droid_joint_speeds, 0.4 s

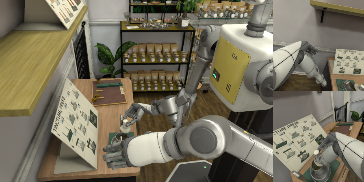R joints 9 5 -53 112 -48 -94 130, 535 -45 922, 72 30 -62, 38 -92 0, 7, tips 16 34 134, 17 66 135, 7 49 67, -11 47 60. L joints 14 89 -10 135 66 -44 89, 563 312 1163, 16 -65 -74, -97 -24 0, 104, tips 9 10 133, 25 -112 135, 6 -113 135, -11 -113 131. Torso joints 774. Base. Camera 611 691 1600, -14 -82 -56, -99 15 2

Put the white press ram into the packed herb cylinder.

[0.07, -0.04, 0.02, -0.23, 0.03, 0.12, 0.10, 1.00, 0.000, 0.000, 0.000, 0.000, 0.000, 0.000, 0.000, 0.000, 0.000, 0.000, 0.000, 0.000, 0.00, 0.00, 0.00, 0.00, 0.00, 0.00, 0.00, 0.00, 0.000, 0.000, 0.000, 0.000, 0.000, 0.000, 0.000, 0.000, 0.000, 0.000, 0.000, 0.000, 0.001, 0.000, 0.000, 0.000]
